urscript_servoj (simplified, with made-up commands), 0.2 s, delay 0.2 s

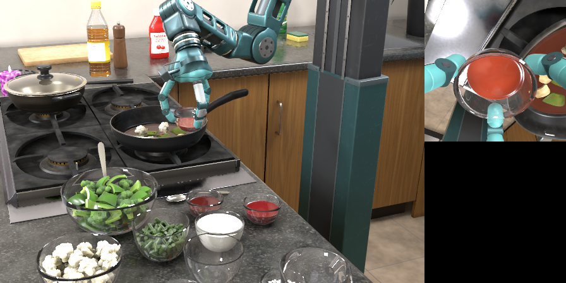R joints -9 18 104 41 -107 120, 459 130 138, 0 0 -100, -5 -100 0, 65, tips 0 -41 152, 35 20 152, -35 20 152. Torso joints 845. Base. Camera 1029 1269 582, -45 -81 -37, -88 48 1
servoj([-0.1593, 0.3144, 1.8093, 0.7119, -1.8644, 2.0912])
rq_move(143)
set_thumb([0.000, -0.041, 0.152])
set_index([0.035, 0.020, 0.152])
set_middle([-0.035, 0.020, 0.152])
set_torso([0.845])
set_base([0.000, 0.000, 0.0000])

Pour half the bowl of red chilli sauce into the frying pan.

servoj([-0.3756, 0.3365, 1.6533, 0.7304, -1.8443, 1.9030])
rq_move(168)
set_thumb([0.000, -0.027, 0.149])
set_index([0.018, 0.010, 0.147])
set_middle([-0.019, 0.011, 0.147])
set_base([0.000, 0.000, -0.0003])
